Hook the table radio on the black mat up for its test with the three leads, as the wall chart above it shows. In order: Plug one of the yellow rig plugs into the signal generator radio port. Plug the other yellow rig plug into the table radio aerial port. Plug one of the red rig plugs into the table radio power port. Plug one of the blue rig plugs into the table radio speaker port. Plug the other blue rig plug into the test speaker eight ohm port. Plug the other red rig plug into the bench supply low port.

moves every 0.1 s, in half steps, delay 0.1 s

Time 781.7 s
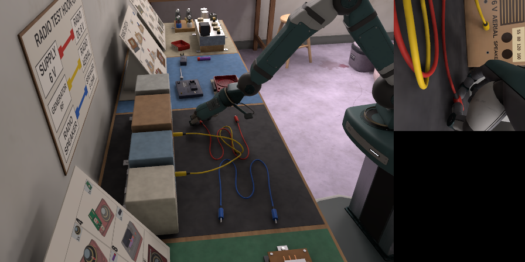C534 R498659497463579550414492450001t516534606i520556607m507544567e598551481

R499482496t505521487m500500497
R498460488502496499500t505521486i504480486m500501498
R501440466509486495500t504520487i504481487m500501498
R503434442516476490500t502517489i503485490m500501498
R502444425523466486500t501513492i502489493m500501498
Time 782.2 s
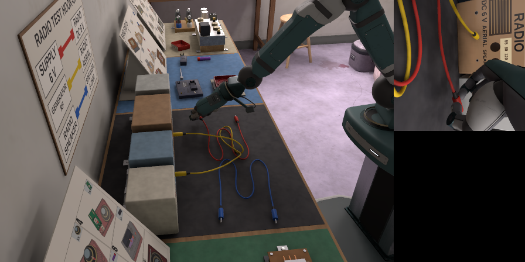C534 R498648491462577551419498442001t518534607i519556608m507545563e605547479

R501458417526462483500t502511493i502490494
R500472413526458478500
R500480413526458478500t502512493i498488493
R498488414526456476500t503515492i500486491m500500501
R498492416526456476500t503517490i501484489
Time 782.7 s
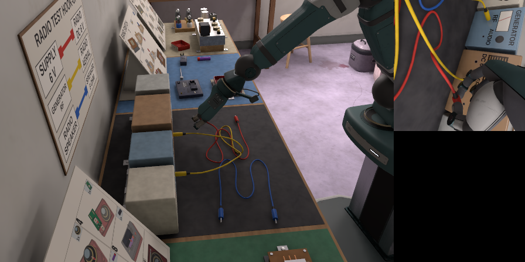C534 R498641472456572554443524421001t517535606i520556608m507545562e608545473

R496496417526456476500t504519488i503482487
R495502419526456476500t504522485i505480485
R491506420523454475500
R490510423523456475500t504524484i505479484
R486516431520458478500
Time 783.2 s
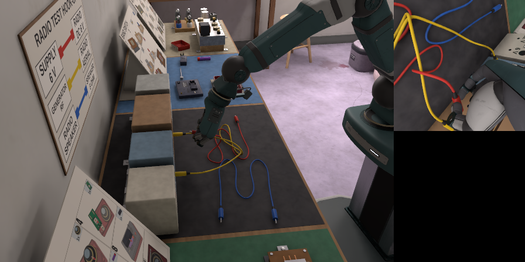C534 R496641452450570551486551415001t518534607i519556608m507545563e602549466

R483520440519462481500
R480522456512472487500
R480522473507484491500
R487514488
R494506496500498500500
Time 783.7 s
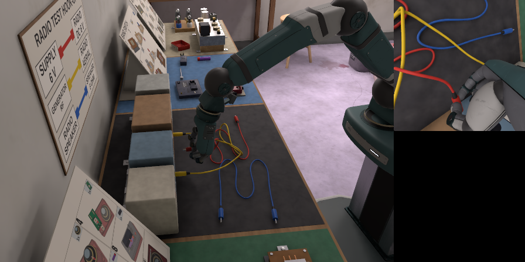C534 R491646440447571547514561422001t518534607i519556608m507545563e591559459

Rt503522484i505480486
Rt502519488i504483490m500500499
Rt502515491i503487493m500500498
Rt501512493i502489494m500500499
hold
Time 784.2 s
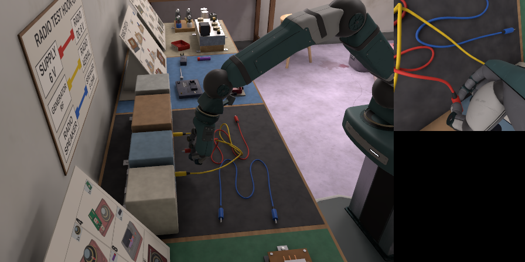C534 R491646440447571546514561422001t518534607i518556608m507545561e591559459

Rm500500501
hold
hold
hold
hold
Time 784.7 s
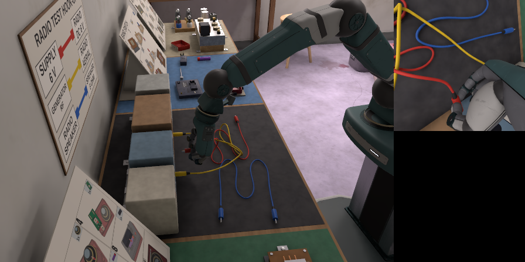C534 R491646440447571546514561422002t517534607i519556608m507545562e591559459

hold
hold
hold
hold
hold
hold
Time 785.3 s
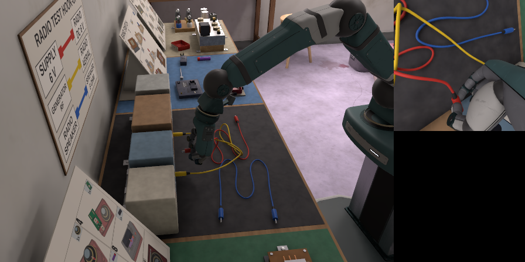C534 R491646440447571546514561422001t517534607i519556609m507545562e591559459

hold
hold
R496502514501500502500
R493504528500500506500
R488504540500500511500
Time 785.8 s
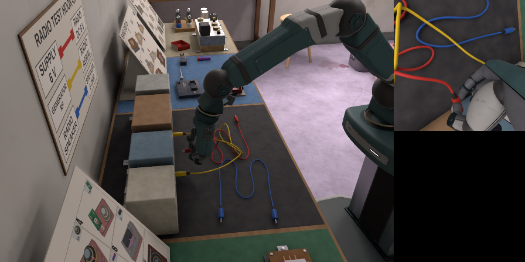C534 R490647441446570546513562422001t517534607i519556609m507545562e591558460

R485504541500500511500
R481504532501500508500
R481502517
R487500506
hold
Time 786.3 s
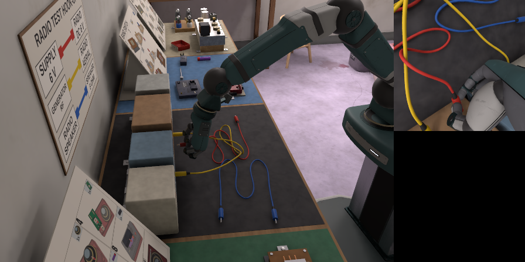C534 R486647449441566547509563423001t517534607i519556609m507545562e591558463

hold
hold
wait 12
R496500499
R493502498
R491502499498502501500
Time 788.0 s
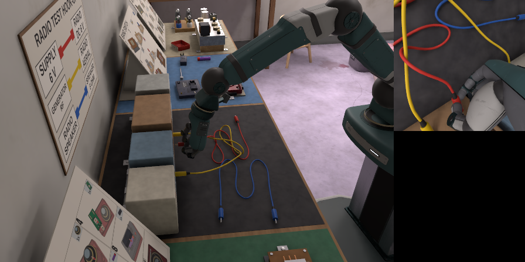C534 R485647449442566547509563423001t517534607i519556609m507545562e590559463

R492500501
R492498501
R491500499
Rt501513493i502488492
Rt501515491i503486490
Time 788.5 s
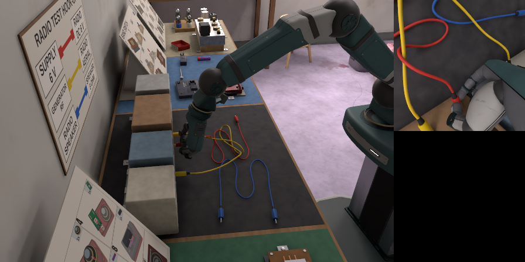C534 R484647448442566547508562422001t518534607i519556609m507545562e589560462

Rt501518490i502484489
Rt502520488i502483487
Rt503522486i503480485
R496500499t503524484i504479483
R492500501
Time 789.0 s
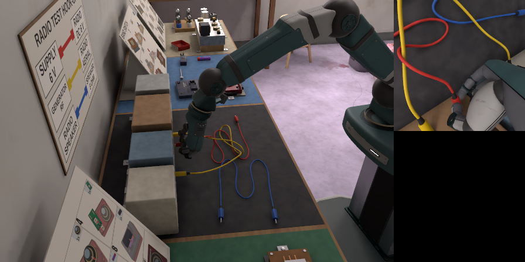C534 R484647449442566547508562422001t517534607i519556608m507545562e589560462

R487500500
R487500498
R484500497
R483500500
R484500501501500502500
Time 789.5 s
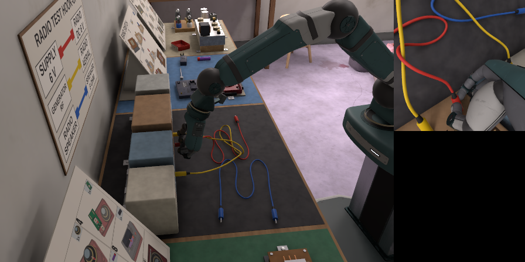C534 R482647448442566547508562422001t517534607i519556608m507545562e588561462

R488500502
R487498500
hold
hold
R487498500
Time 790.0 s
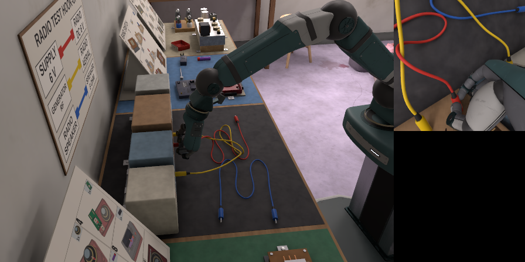C534 R482647448442566547508563422001t518534607i519556608m507545562e587562462

hold
hold
R492500501
R496500501
R501500502500500500500
R504500501
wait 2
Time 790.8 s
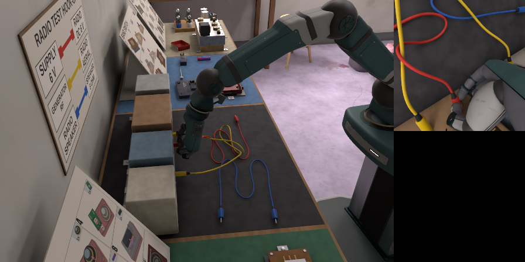C534 R482647448441566547508563422001t517534607i519556608m507545562e588561462

Rt502519488i503483488
R502500499500502500500t501507497i501494497
Rt500499500i500501500
R500500500500500500500t500497500i499503500
R500500500t500494500i499506500
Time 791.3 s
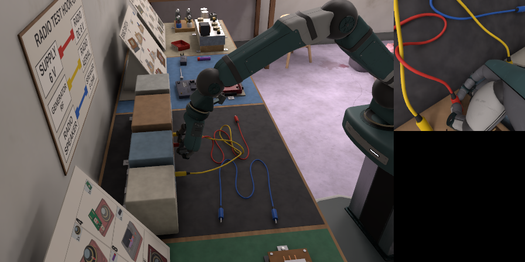C534 R482647448442566547508562422002t517533607i519556609m507545562e588561462

R502498499500498500500t500492500i499510499m500499505
R511482490500496500500t500496499i499507499m500499506
R524464479498498501500t500500499m500500506
R539460465489512510500m499500506
R551466457475526519500t500502500i500499500m499500505
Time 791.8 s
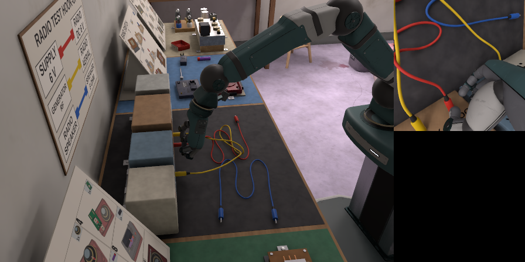C534 R485643445441566546508562422012t517527607i517565608m507545568e590559462

R554476454463536528500m500499505
R554484456454540533500m500500502
R553492458449538535500m500500502
R552496461444534534500m500500501
R549500464441530531500
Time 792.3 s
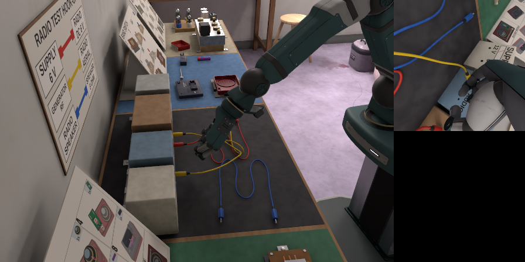C534 R500638434436566539464519409010t517529607i518565608m506544574e610545463

R550500466438526530500
R549502464437522526500
R550504466433518521500
R550506466431516515500
R550508468429512508500
